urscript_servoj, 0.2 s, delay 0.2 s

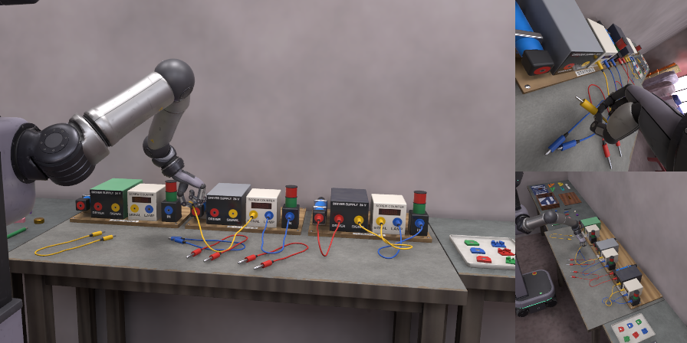R joints 138 40 18 110 83 69 -51, 476 -308 90, -1 0 -100, 27 -96 -1, 0, tips 13 31 90, 16 43 92, 6 38 53, -8 36 48. Torso joints 707. Base. Camera -897 -689 469, 97 14 -19, 15 -99 1
servoj([2.4148, 0.7025, 0.3197, 1.9173, 1.4410, 1.2068, -0.8906])
rq_move(255)
set_thumb([0.013, 0.031, 0.090])
set_index([0.016, 0.043, 0.092])
set_middle([0.006, 0.038, 0.053])
set_ring([-0.008, 0.036, 0.048])
set_torso([0.707])
set_base([0.000, 0.000, 0.0000])

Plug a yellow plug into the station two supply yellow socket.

servoj([2.1356, 0.6834, 0.3409, 1.4240, 1.6512, 1.2567, -0.9092])
rq_move(253)
set_thumb([0.016, 0.044, 0.084])
set_index([0.018, 0.032, 0.085])
set_middle([0.005, 0.038, 0.053])
set_ring([-0.008, 0.036, 0.047])
set_base([0.000, 0.000, 0.0003])
